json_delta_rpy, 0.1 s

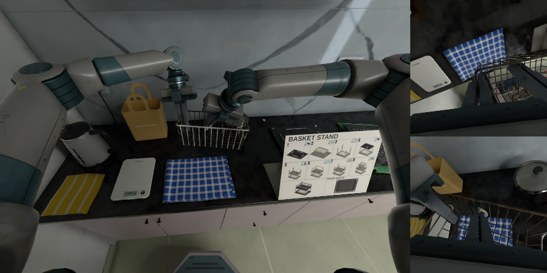R 607 -11 1125, 42 34 -84, 4 -93 -36, 3. L 588 81 1109, -39 -13 -91, -8 -98 17, 5. Base. Head 0 46. Camera 138 1 1531, 69 0 -72, 0 -100 0

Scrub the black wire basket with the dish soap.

{"right": {"position": {"x": 0.4, "y": 0.1, "z": 0.2}, "grip": 0.00}, "left": {"position": {"x": 0.0, "y": -0.5, "z": 0.1}, "grip": 0.00}}
